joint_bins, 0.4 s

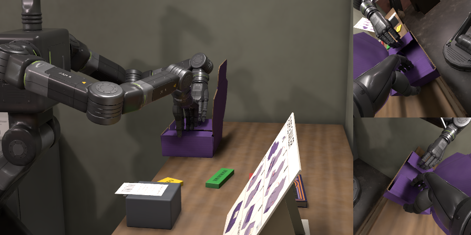R joints 73 19 -74 83 88 -63 -29, 476 48 937, 0 1 -100, 7 100 1, 63, tips 15 9 124, 21 84 125, 3 90 126, -13 85 121, -26 84 111. L joints 49 37 -28 76 85 -100 -71, 493 259 921, 0 0 -100, 7 100 0, 61, tips 15 -9 124, 21 -85 125, 4 -85 125, -12 -85 122, -28 -87 109. Torso joints 317. Base. Camera 729 -1749 1398, -14 96 -22, 99 14 -2

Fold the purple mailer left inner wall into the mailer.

126 129 128 127 128 128 124 164 128 128 128 128 128 128 128 125 127 128 128 128 128 128 128 128 128 128 129 128 128 128 162 128 128 128 128 128 128 128 128 128 128 128 128 128 128 128 128 128 128 128
